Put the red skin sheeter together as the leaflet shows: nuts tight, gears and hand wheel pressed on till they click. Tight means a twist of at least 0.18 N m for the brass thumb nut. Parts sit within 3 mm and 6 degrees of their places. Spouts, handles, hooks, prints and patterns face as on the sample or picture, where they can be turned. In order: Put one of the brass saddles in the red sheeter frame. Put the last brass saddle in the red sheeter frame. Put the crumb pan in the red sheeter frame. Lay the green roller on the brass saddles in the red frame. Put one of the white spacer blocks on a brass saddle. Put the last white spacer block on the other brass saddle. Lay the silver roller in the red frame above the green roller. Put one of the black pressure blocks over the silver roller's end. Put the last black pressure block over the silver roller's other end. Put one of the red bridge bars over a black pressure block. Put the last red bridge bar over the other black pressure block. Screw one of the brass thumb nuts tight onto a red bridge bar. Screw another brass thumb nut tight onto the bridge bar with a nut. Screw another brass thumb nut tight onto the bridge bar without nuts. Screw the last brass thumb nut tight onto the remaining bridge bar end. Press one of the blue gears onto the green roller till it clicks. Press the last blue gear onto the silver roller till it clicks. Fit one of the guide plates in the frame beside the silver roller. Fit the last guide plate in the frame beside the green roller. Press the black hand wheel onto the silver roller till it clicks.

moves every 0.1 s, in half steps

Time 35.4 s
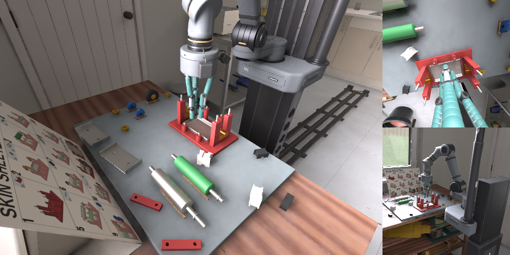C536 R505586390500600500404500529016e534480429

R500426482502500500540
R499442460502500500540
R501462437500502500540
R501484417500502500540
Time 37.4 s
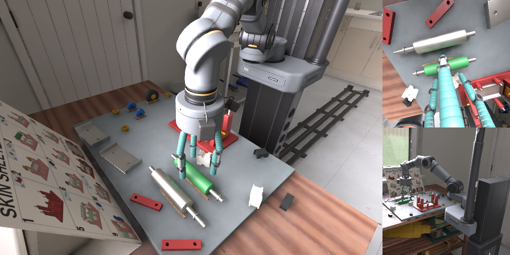C536 R505601346501600501406500533074e530507394

R500538500
R498524500498500500466
R500510500
R500504500
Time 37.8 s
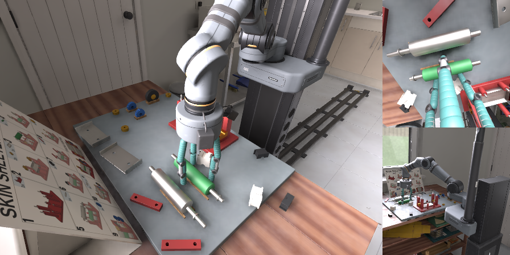C536 R504606346501600500406500534065e530509393

hold
hold
hold
hold
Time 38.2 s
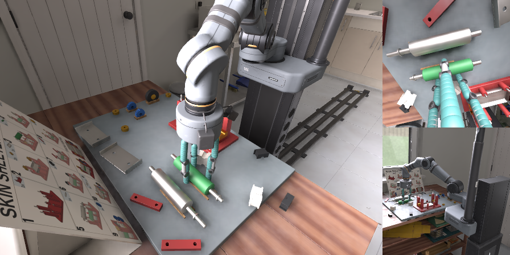C536 R505606346501600500406501533051e530509393

hold
hold
R500492500
R500482500500502500500
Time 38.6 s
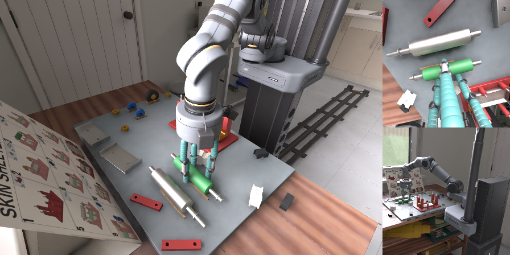C536 R504605346501600501406501534050e530509393

R500458504500508500500
R501434510500516500500
R502416520500534500500
R503412530500552500500
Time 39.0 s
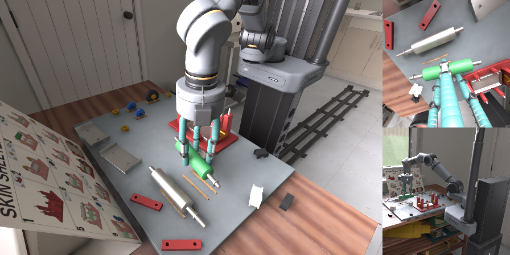C536 R504591348501600500414500551050e531502397

R504416538500566500500
R505420542500572500500
R505438542502576500500
R507458542502576500500
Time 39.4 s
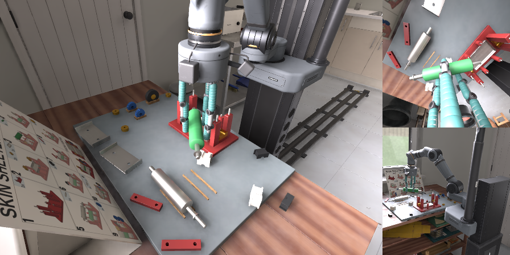C536 R505576357500600500454500589050e535491406

R505480542502576500500
R505492544500574500500
R505498542500574500500
R505498542502576500500
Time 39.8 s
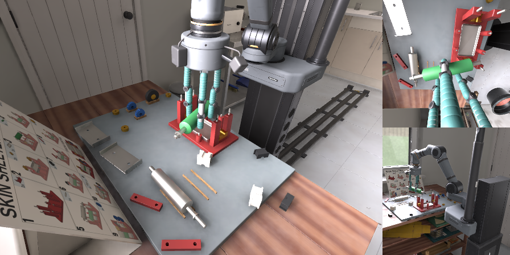C536 R506574366500600500509500600050e538485413

R503498542502576500500
R503498542500574500500
R505498544500574500500
R505498544502576500500
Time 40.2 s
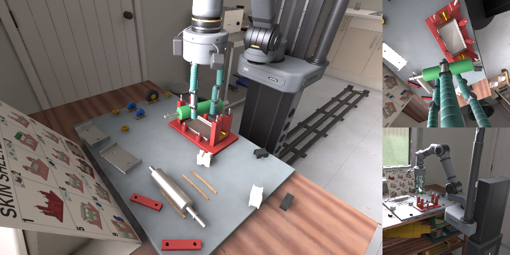C536 R507574376500600499561500579050e542481419

R505498542502576500500
R504498540502574500500
R503496542502574500500
R505496542502576500500
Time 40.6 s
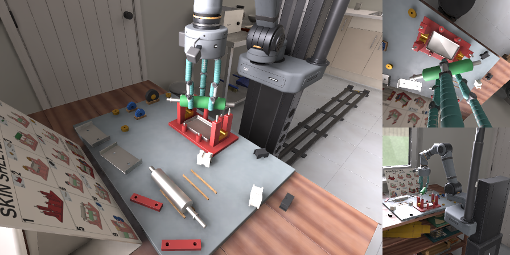C536 R508574385500600500594500533050e545478424

R505498542500576500500
R505502542500572502500
R502514538502564502500
R503526530502554500500
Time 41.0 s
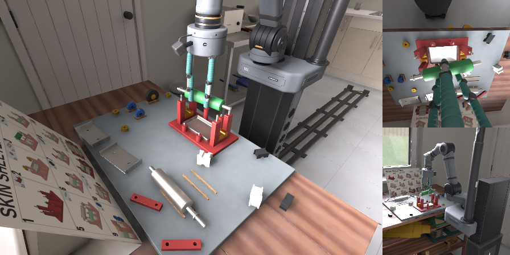C536 R509576393499600500598501482050e549477428

R502528518502536498500
R501520510502518500500
R501508506500506500500
hold
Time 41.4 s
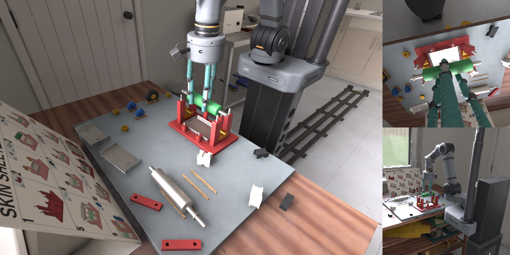C536 R509580395500600500595500469050e549477427

R500496500500500500500
hold
hold
R500500502500498500500
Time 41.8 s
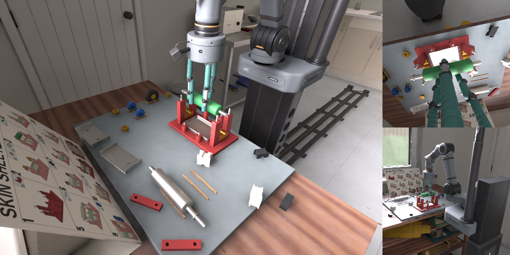C536 R509580395500600501595500469050e549477427

R500502502
R500502502500498500500
R502502500
R502504500
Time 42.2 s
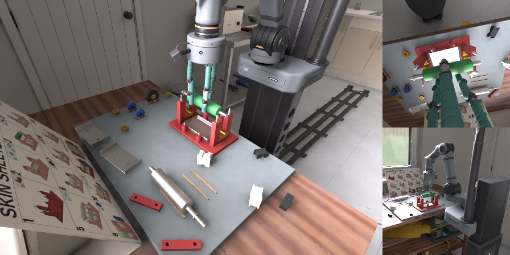C536 R509581395500600501596501470050e548477427

R500510500
R500522500
R500534500
R500542500
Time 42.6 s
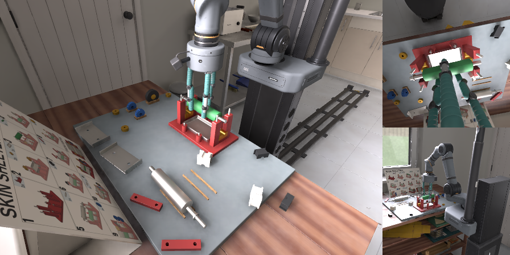C536 R509588395500600501595501470050e547478425

R500544500
R502542500
R502538500
R500526500
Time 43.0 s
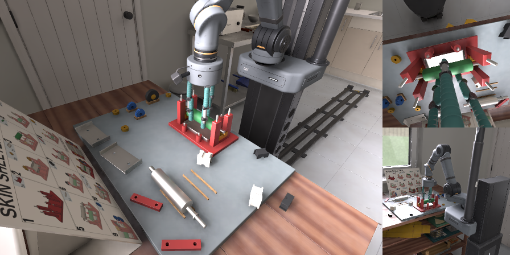C536 R509597395500600501596500470050e543481421

R500514502
R500504502
hold
hold
R500502500500500500511
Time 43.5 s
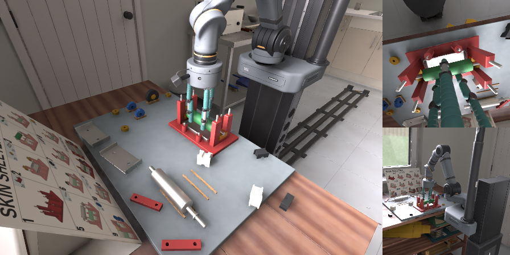C536 R509598395500600501596500470050e542482421

hold
hold
hold
hold
hold
